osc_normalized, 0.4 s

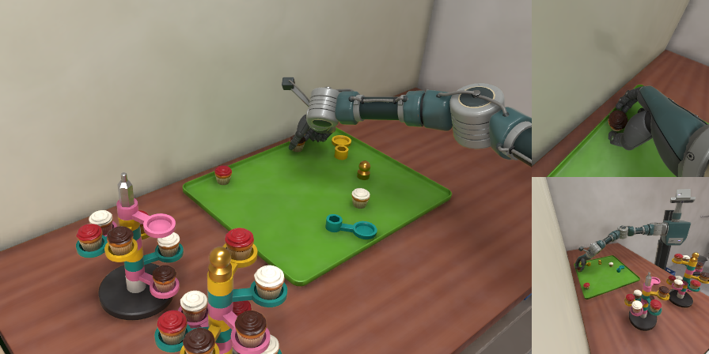R 415 -841 32, 36 -29 -88, -63 -78 0, 46, tips 15 16 124, 24 77 125, 6 77 125, -10 40 66, -22 39 59. Base. Camera 731 413 778, -15 -82 -56, -99 16 4

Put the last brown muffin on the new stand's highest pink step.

[0.001, 0.000, -0.006, -0.001, -0.013, 0.000, 0.25, 0.000, 0.004, 0.001, 0.000, -0.011, 0.001, 0.000, -0.013, 0.001, 0.000, 0.000, 0.000, 0.000, 0.000, 0.000, 0.000, 0.000, 0.000]
